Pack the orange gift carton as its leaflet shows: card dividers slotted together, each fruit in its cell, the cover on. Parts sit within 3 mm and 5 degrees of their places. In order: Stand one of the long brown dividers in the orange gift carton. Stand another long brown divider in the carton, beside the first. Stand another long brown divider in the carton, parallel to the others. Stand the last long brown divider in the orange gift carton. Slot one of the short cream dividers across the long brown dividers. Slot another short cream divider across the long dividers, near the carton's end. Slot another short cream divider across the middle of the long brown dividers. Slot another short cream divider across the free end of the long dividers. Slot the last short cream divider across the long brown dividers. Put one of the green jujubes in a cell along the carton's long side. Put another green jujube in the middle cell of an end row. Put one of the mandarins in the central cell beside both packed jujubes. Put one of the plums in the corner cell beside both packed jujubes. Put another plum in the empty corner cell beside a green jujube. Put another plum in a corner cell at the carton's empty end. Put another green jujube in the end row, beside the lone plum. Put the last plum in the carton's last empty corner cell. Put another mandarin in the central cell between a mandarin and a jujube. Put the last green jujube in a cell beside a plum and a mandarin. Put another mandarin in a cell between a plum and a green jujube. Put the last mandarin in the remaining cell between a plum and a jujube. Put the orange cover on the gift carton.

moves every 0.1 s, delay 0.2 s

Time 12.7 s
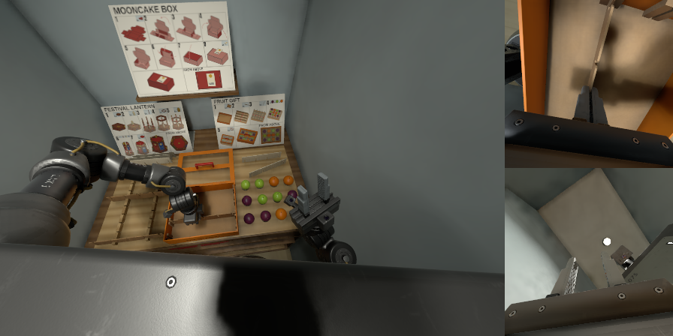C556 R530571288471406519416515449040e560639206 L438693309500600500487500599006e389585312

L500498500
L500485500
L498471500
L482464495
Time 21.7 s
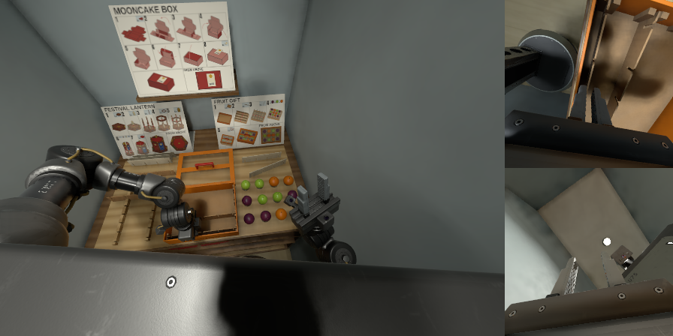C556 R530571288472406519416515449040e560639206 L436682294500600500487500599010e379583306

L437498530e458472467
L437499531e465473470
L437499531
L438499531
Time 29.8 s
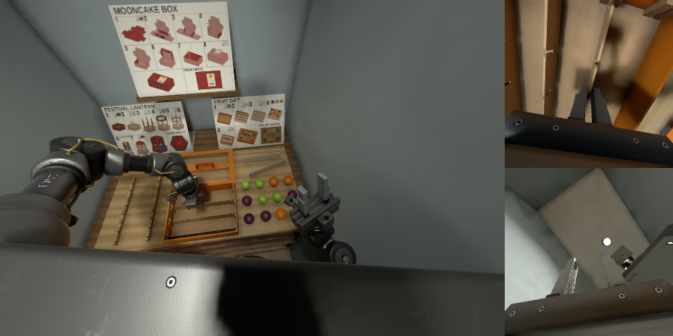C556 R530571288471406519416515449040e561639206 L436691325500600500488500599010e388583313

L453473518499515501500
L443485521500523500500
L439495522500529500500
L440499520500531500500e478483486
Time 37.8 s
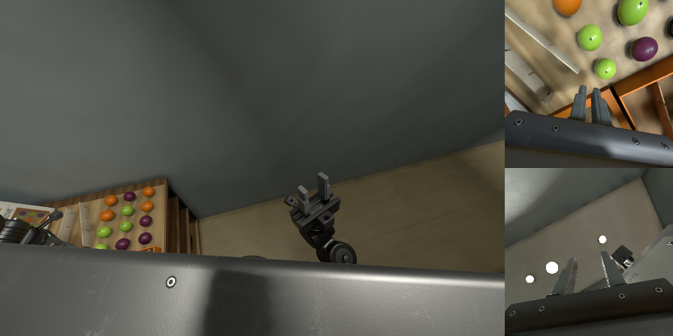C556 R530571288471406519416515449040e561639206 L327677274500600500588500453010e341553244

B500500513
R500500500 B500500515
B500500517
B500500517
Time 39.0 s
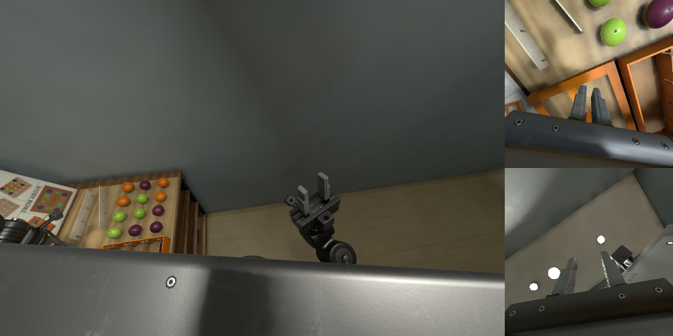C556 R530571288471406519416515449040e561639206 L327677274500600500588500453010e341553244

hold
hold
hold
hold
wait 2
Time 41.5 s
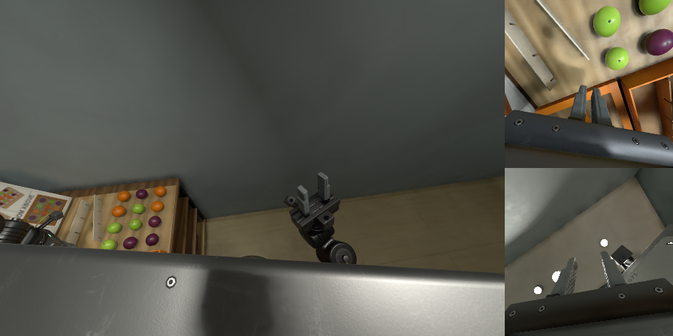C556 R530571288472406520416515448040e561639202 L327677273500600499588500453010e341553241

L499499495 B499500542
B500500553
R499501508 L500501504 B501500562
R499500502 L500500500 B501500570
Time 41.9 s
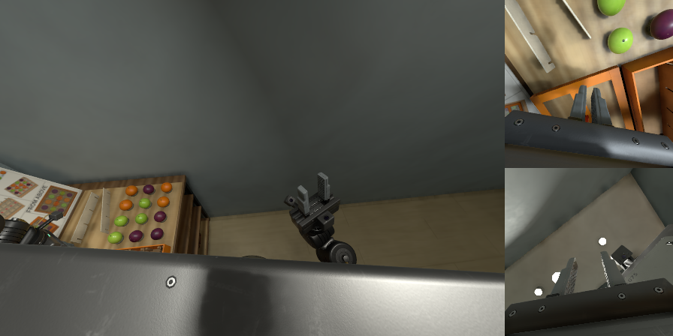C556 R530571288471406519416515449040e561639206 L327677274500600500588500453010e341553245

B500500575
B499500579
B499500580
B500500578
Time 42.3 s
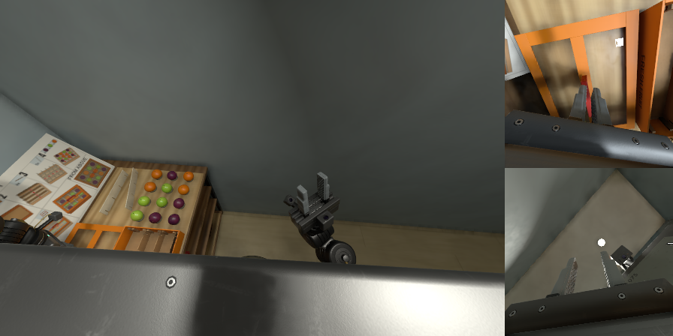C556 R530571288471406519416515449040e561639208 L327677274500600500588500453010e341553239

B500500571
B500500564
B500500555
B500500544
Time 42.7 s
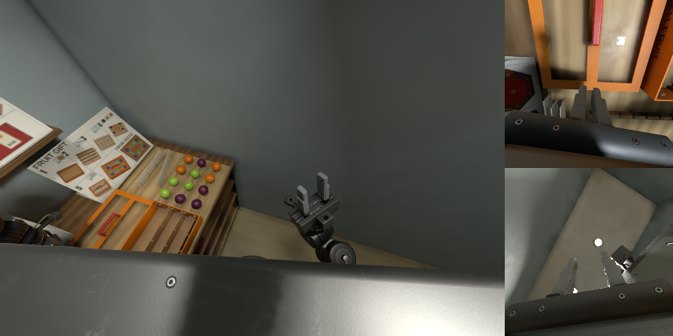C556 R530571288471406519416515449040e561639207 L327677274500600500588500453010e341553240

B500500531
L501499502 B500500516
R503501501 L502500504
hold
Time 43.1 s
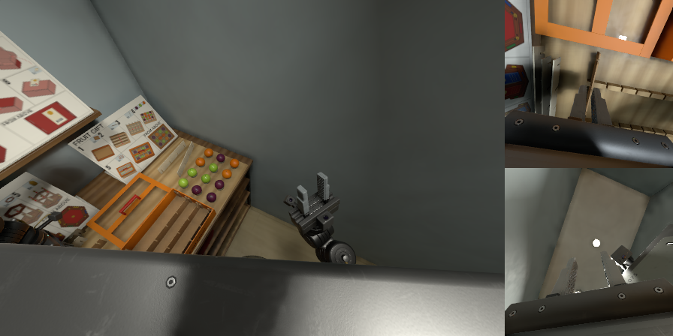C556 R530571289471406519416515449040e561639207 L327677274500600500588500453010e341553244

R501500500
hold
hold
R500501500 L500499500
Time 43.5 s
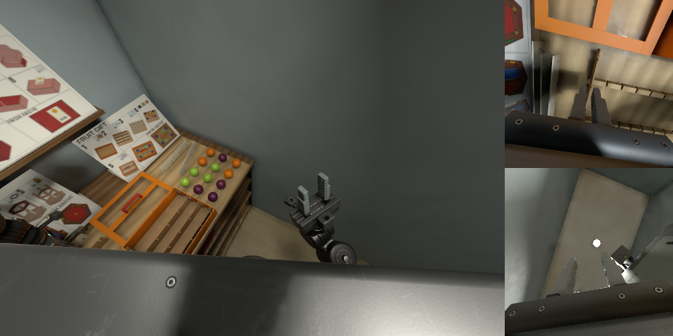C556 R530571288471406519416515449040e561639206 L327677274500600500588500453010e341553244

R501505500e500505500 Le500502495
R501510500e500510500 Le499506490
R501515500e500516500 Le499510486
R500517500e500518500 Le499511484
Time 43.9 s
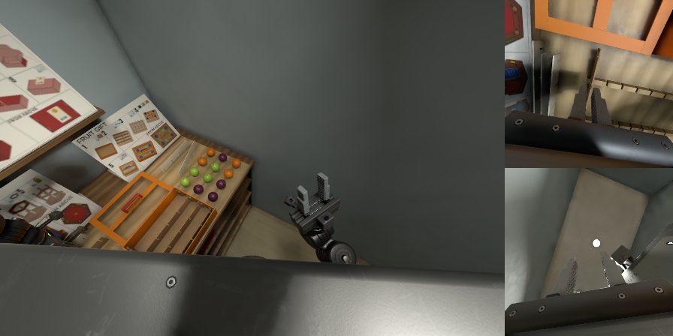C556 R530571288471406519416515449040e561640206 L327676274500600500588500453010e341553243

R500518500e500519500 Le500512484
R500517500e500518500 Le500512485
R501515500e500515500 L500500500e500511488
R501511500e500511500 Le500508493
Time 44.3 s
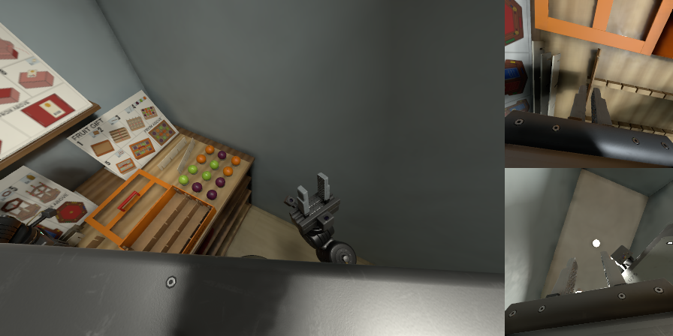C556 R530571288471406519416515449040e561640206 L327669274500600500588500453010e341551237

hold
hold
hold
L501501500
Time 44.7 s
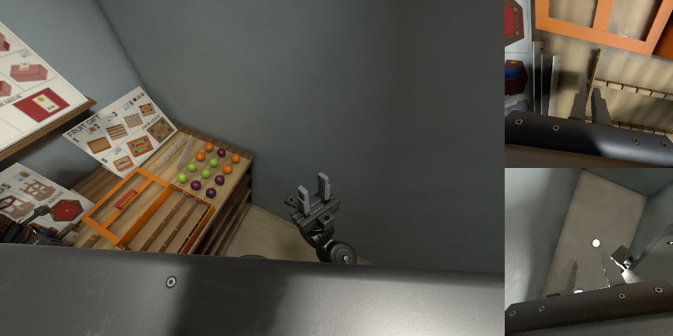C556 R530571288471406519416515449040e561639206 L327665274500600500588500453010e341549235

hold
hold
L495501492500500500503
L489503482
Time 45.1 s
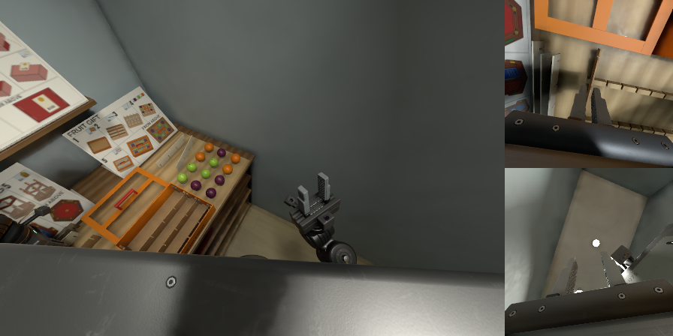C556 R530571288471406519416515449040e561639206 L327665274500600500588500453010e341549235

L482506472
L479509468
L482512472
L488512480
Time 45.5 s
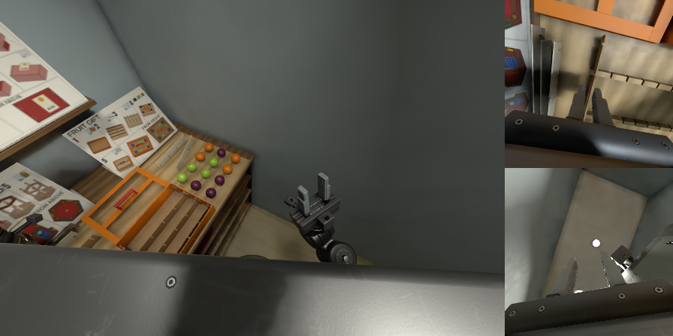C556 R530571288471406519416515449040e561639206 L320668264500600500588500453013e341549233

L495509491
hold
hold
L500499500
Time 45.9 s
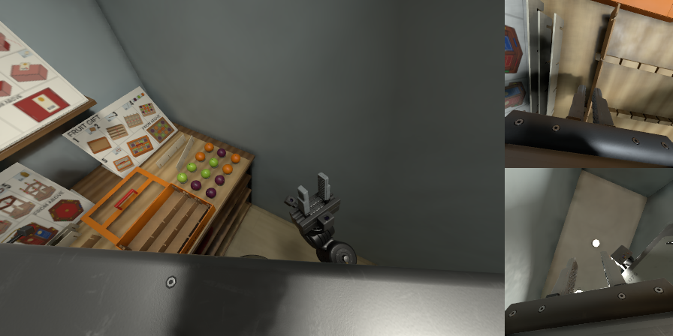C556 R530571288471406519416515449040e561639206 L318671260500600500588500453013e341549233

hold
L503504499500499500500
L508511496e499501508
L510517494e499503515
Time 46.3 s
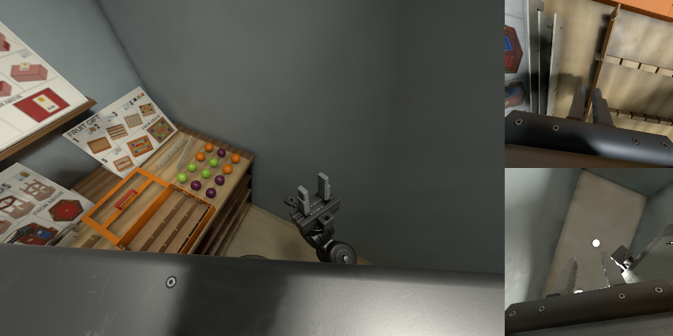C556 R530571288471406519416515449040e561639206 L318671260500600500588500453013e341549234

L509520494499499500500e499506519
L506521497e500510521
L503520499
L500515500
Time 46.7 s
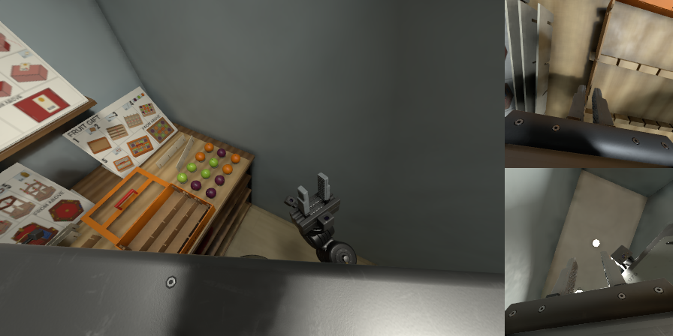C556 R530571288471406519416515449040e561639206 L322680258500600499589499455013e341552240

L500508500
hold
hold
hold
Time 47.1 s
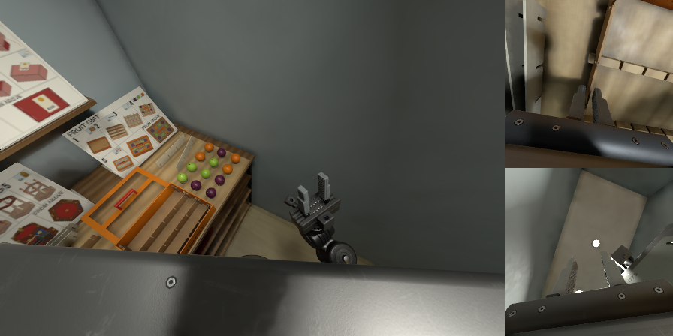C556 R530571288471406519416515449040e561639206 L322683258500600499589499455013e341554244

hold
L500500500500500500487
hold
hold
hold
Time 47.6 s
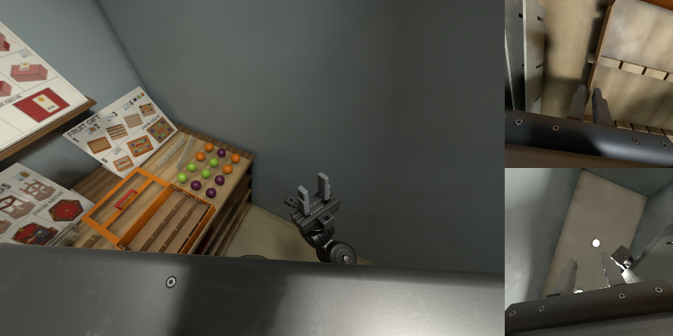C556 R530571288471406519416515449040e561639206 L322683258500600499589500455011e341554244

L500492500
L500477500
L502459501
L505445503
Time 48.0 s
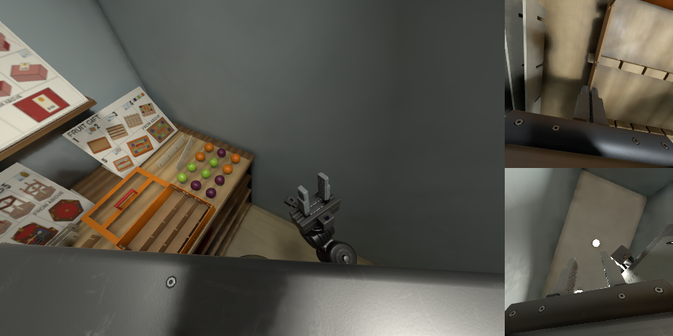C556 R530571288471406519416515449040e561639206 L322681258500600499589500455002e341552241

R501500499 L517448512500500500500
L534464526
L549484539499500500500
L555495545498500500500
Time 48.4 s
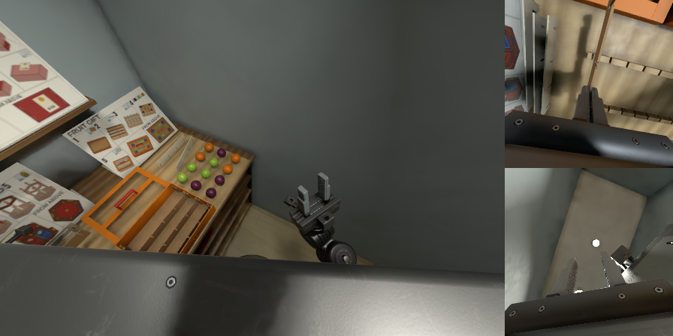C556 R530571288472406519416515449040e561639206 L325662261499600500589500455002e342542229

L556499546498500501500
L557500544498500501500
L556500542
L556500542498500500500
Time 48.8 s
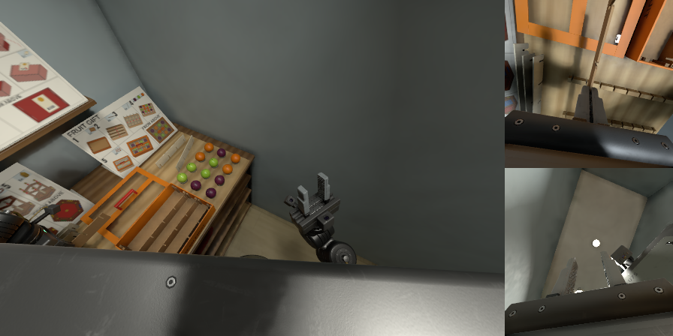C556 R530571288471406519416515449040e561639206 L346660277498600498589500455002e341547238

L556501543
L556501544498500501500
L556501544
L555501543
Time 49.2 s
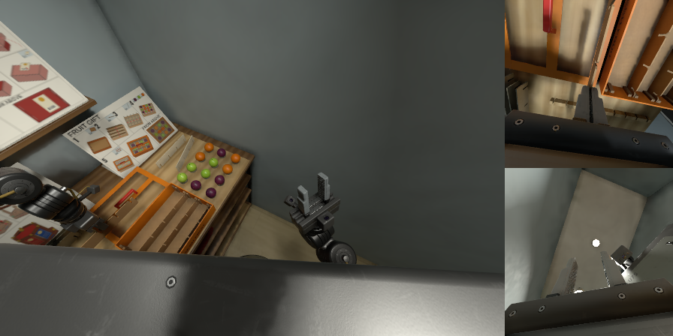C556 R530571288471406519416515449040e561639206 L370660296498600495589500455002e343556258

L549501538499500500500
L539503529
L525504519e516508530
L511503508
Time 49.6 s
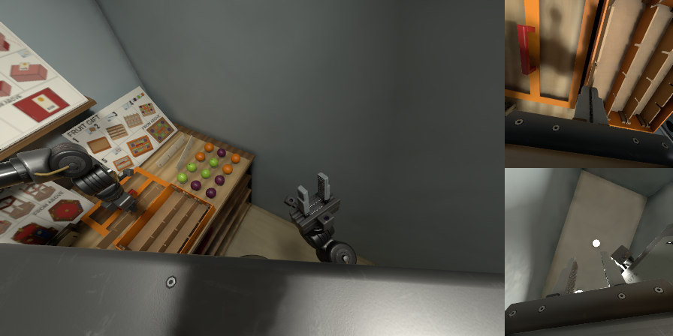C556 R530571288472406519416515449040e561639206 L388660310497600494589500455002e351565279

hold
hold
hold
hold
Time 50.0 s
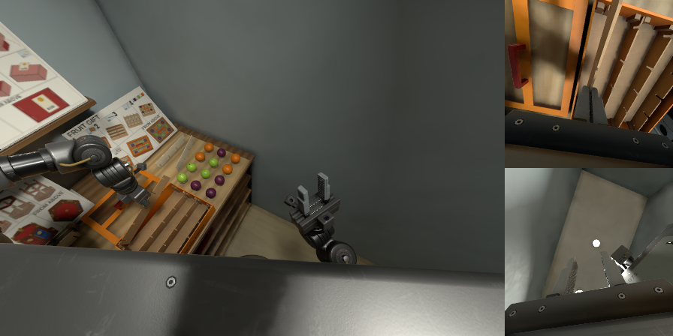C556 R530571288471406519416515449040e561639206 L392661313497600494589500455002e353565282

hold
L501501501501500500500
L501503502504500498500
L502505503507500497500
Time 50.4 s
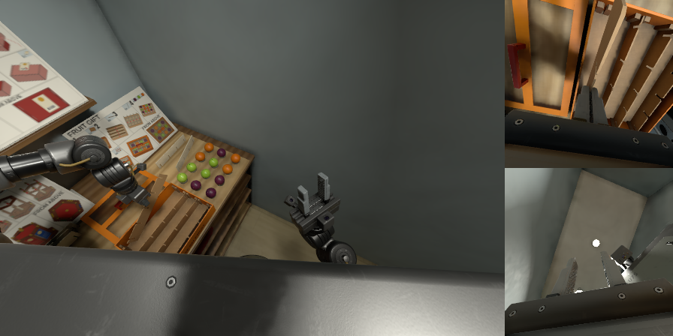C556 R530571288471406519416515449040e561639206 L392661313497600494589500455002e353565282

L502506504508500496500
L503506504508500496500
L502506504507500496500
L503506504507500496500
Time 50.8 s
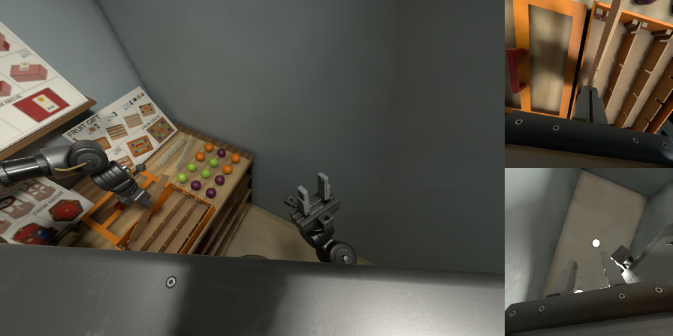C556 R530571288471406519416515449040e561639206 L393663315502600503589500455002e351566278

L502506504508500496500
L502506504508500496500
L502506504508500496500
L501506504507500496500
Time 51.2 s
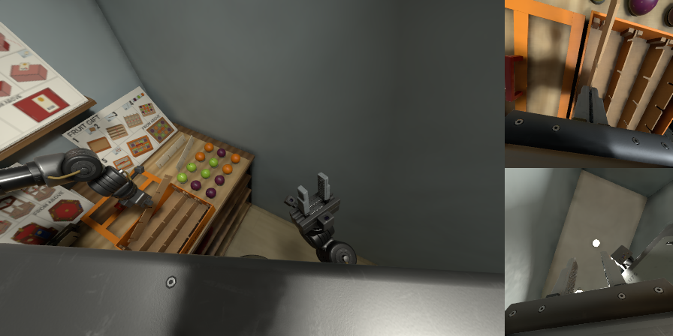C556 R530571288471406519416515449040e561639206 L394665316506599511589500455002e349566273

L501506503507500496500
L502506503507500496500
L501505502506500497500
L501503501
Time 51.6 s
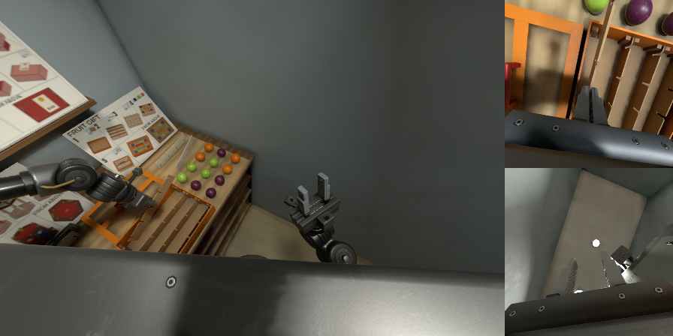C556 R530571288471406519416515449040e561639206 L394667318511597520589500455002e347566268

hold
L500501500
hold
hold
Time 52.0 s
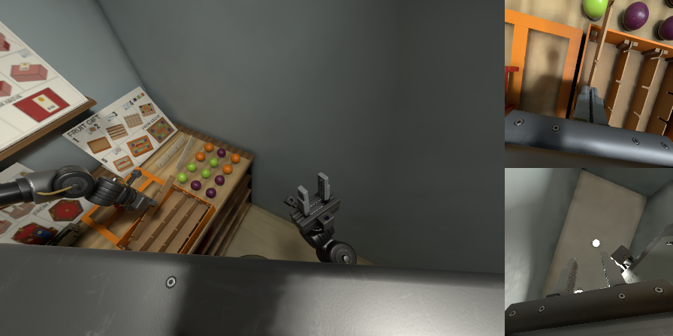C556 R530571288471406519416515449040e561639206 L395668318512596524589500455002e347566268

L501503501499500501500
L502506503496500502500
hold
hold
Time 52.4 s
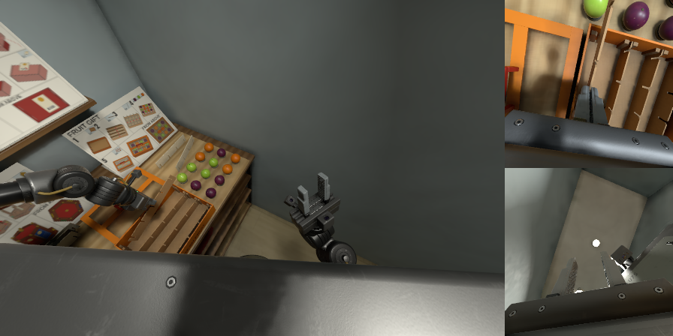C556 R530571288471406519416515449040e561639206 L395669318511597523589500455002e348567270

hold
L501500500
hold
L501500500500500500508
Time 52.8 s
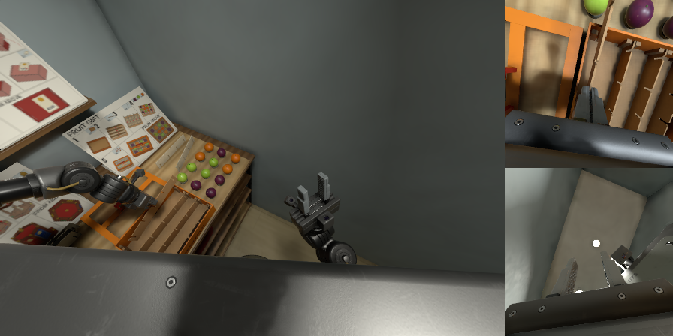C556 R530571288471406519416515449040e561639206 L395670319511597520589500455002e349567271

hold
L500500500
L500502501
L500503501
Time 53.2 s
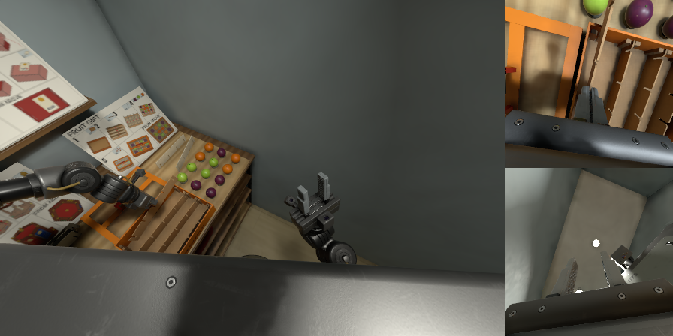C556 R530571288471406519416515449040e561639206 L395670319511597520589500455002e349567271

L501504501
L501506501500500500508
L501506501
L500506501
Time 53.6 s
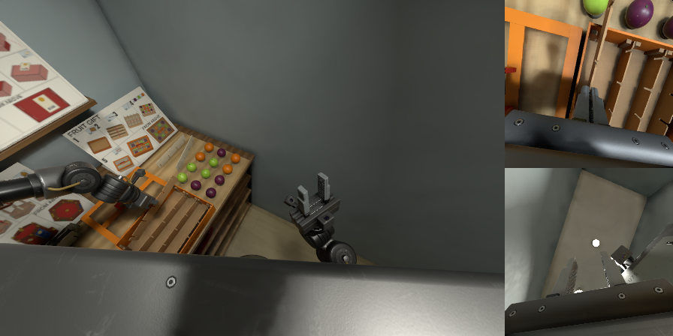C556 R530571288472406519416515449040e561639206 L395670319510597521589500455003e349568272

L500504501
hold
hold
L500502500500501500490
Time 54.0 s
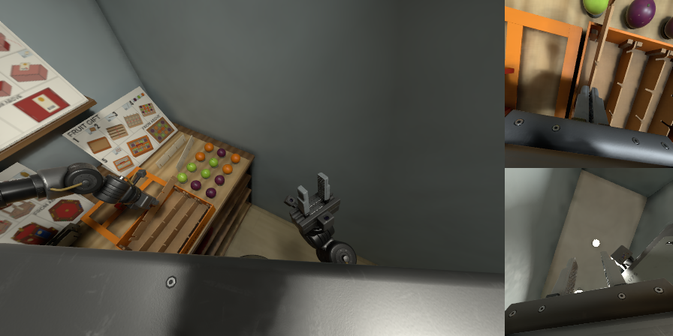C556 R530571288471406519416515449040e561639206 L395672320511597520589500455003e349568272

hold
hold
L500500501499500501500
L501494501498500501500
L501486501496501502500
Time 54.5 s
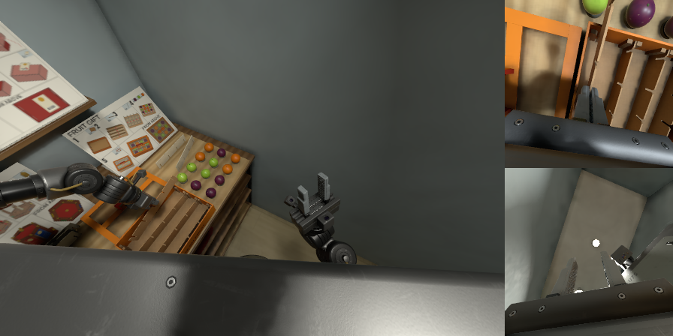C556 R530571288471406519416515449040e561639206 L395672320511597520589500454002e349568272

L501478500493501504500
L499476498489500506500
L496478494487500507500
L493484489486500507500
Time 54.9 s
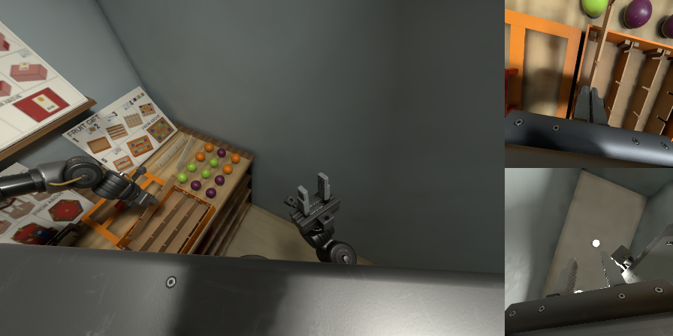C556 R530571288471406519416515449040e561639206 L396666319508599514589500454002e350566275

L491491486488500506500
L490496486491500505500
L493500490495500504500
L497501494497500502500
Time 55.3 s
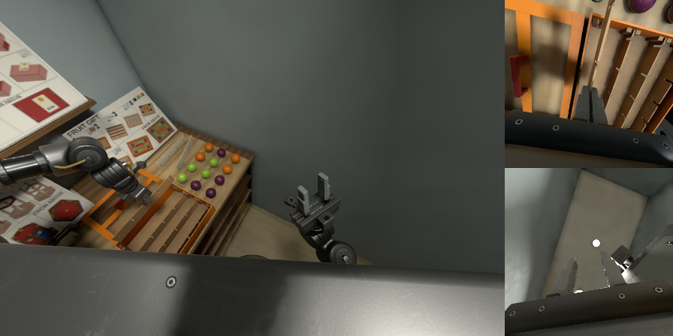C556 R530571288472406519416515449040e561639206 L393660315499600498589500454002e352565281

L499501497
hold
hold
hold
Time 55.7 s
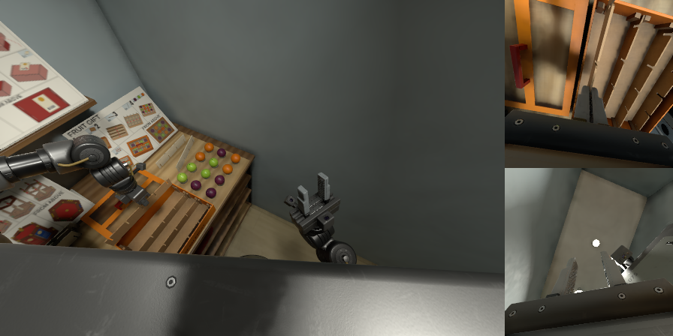C556 R530571288471406519416515449040e561639206 L392661313497600494589500454002e353566281

L500506500
L501511500
L501513500
L500510501
L501506502
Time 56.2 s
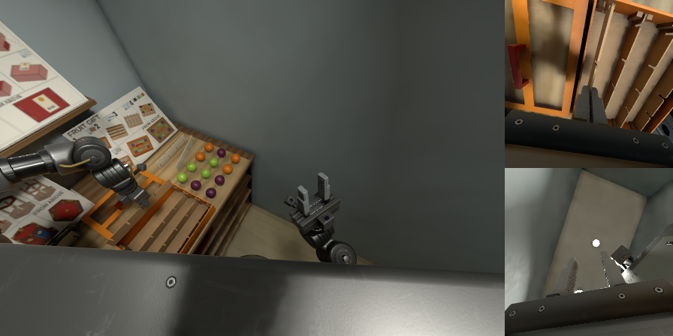C556 R530571288471406519416515449040e561639206 L392664313497600494589500454002e354567282

L502504503
L502505502502500499500
L501508500504500498500
L500512499504500498500
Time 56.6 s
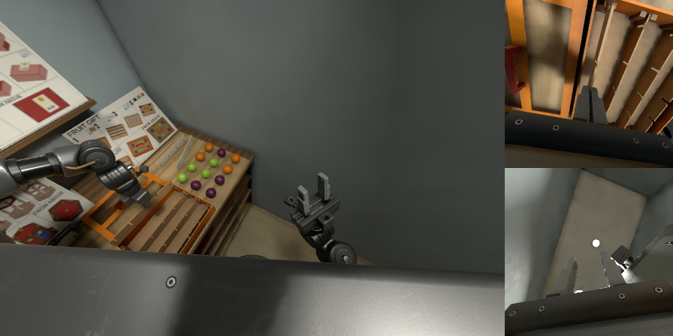C556 R530571288471406519416515449040e561639206 L392666314497600494589500454002e354568282

L499515500503500498500
L499522500
L500528500e505510504
L501529500
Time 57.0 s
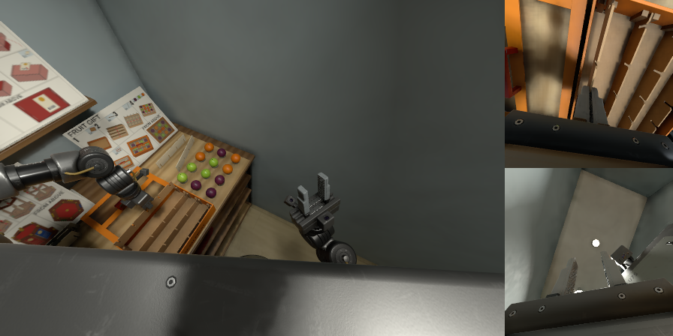C556 R530571288471406519416515449040e561639206 L392671313500600499589500454002e353570279

L501528500
L500517500
hold
L500502499
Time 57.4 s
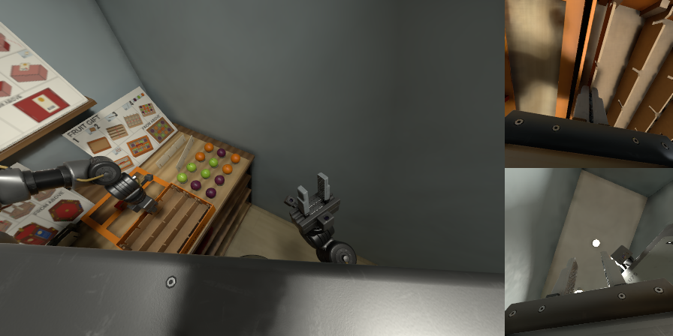C556 R530571288471406519416515449040e561639206 L392681313500600499589500454002e355574281

hold
hold
L500500499501500500510
L500500499501500500508
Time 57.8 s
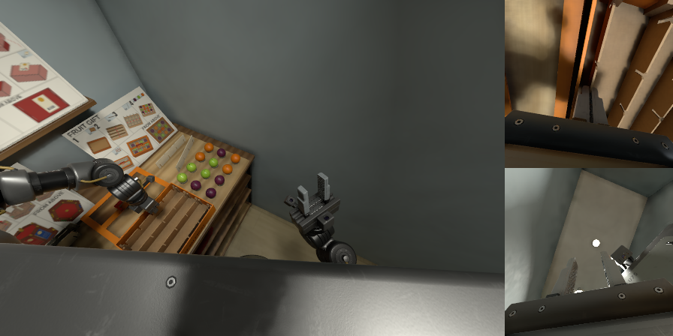C556 R530571288471406519416515449040e561639206 L392682313500600499589500454002e355575282

hold
hold
hold
L501500501
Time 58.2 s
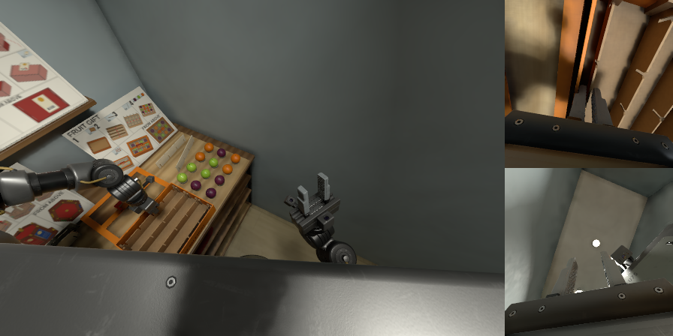C556 R530571288471406519416515449040e561639206 L392682313499600499589500454010e355575281

L501493501
L500480501
L496465499
L488455496
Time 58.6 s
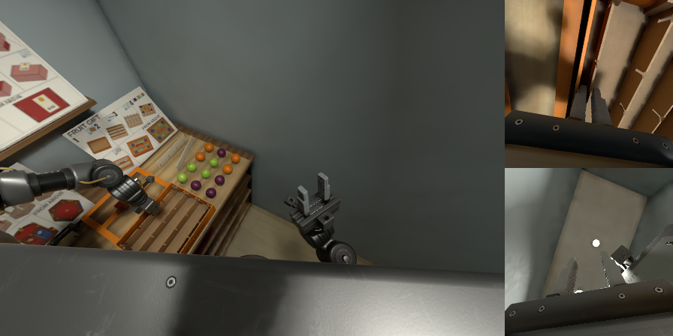C556 R530571288471406519416515449040e561639206 L392680313500600500589500454010e355573281

L474460490
L457476483
L444492477499500500500
L439500475
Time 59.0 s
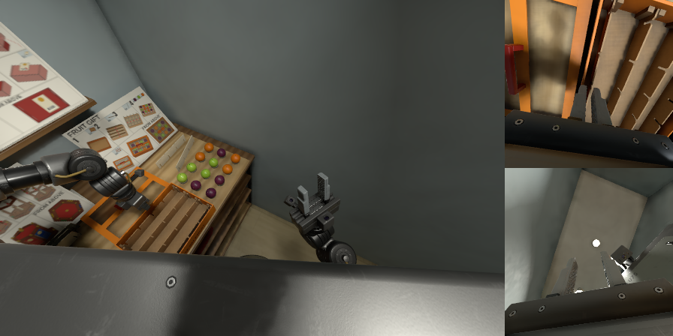C556 R530571288472406519416515449040e561639206 L385665311500600500589500454010e348563271

L438502475
L439502476500501500500
L440501476
L440502476
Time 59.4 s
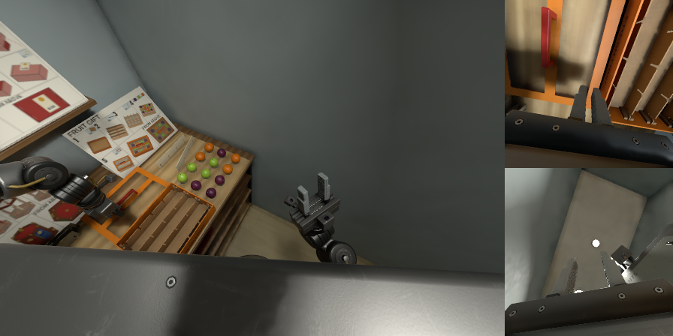C556 R530571288471406519416515449040e561639206 L362665302500600499589500454010e343557256

L439502476
L439502476501501500500
L438502476
L439502477
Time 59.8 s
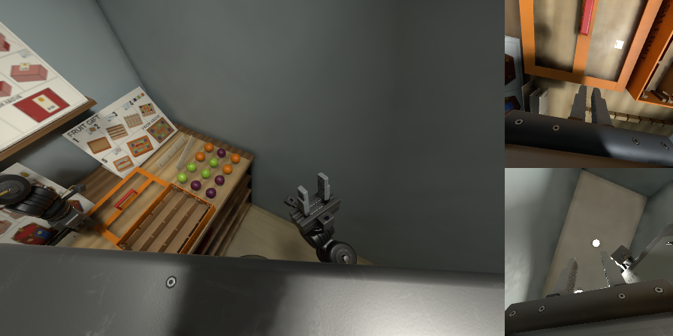C556 R530571288471406519416515449040e561639206 L339666292500600499588500453010e341552248

L439503476
L441505477
L449508480500501501500
L463511486
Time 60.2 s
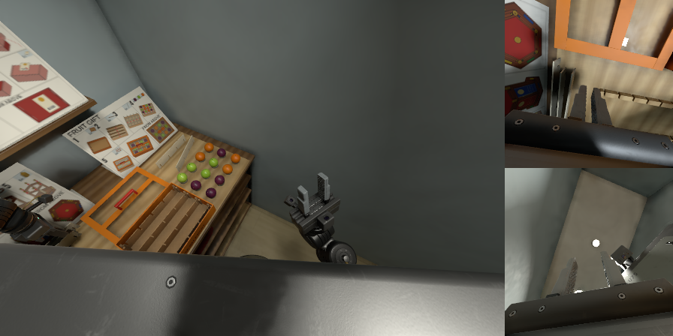C556 R530571288471406519416515449040e561639206 L312667282500600500588500452010e341553248

L478511491
L491506496
L498501499
hold
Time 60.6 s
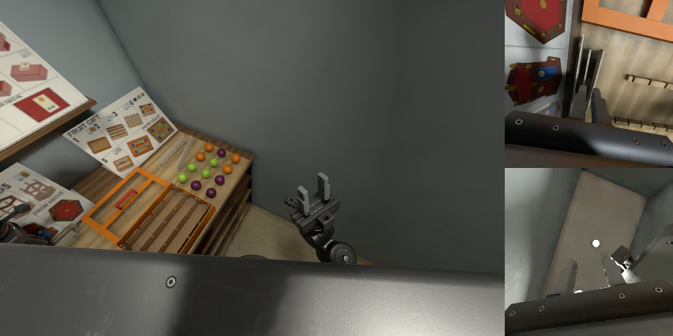C556 R530571288471406519416515449040e561639206 L302671278500600500587500451010e343558251

hold
hold
hold
L498505488
